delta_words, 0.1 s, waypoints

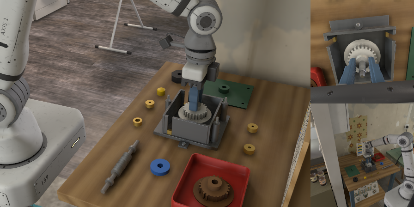R 103 476 702, 0 100 0, 39 0 92, 25. Base. Camera 1412, 0 56 83, 100 0 0

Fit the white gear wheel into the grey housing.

R down 31 ccw 1 close 25 B500500500
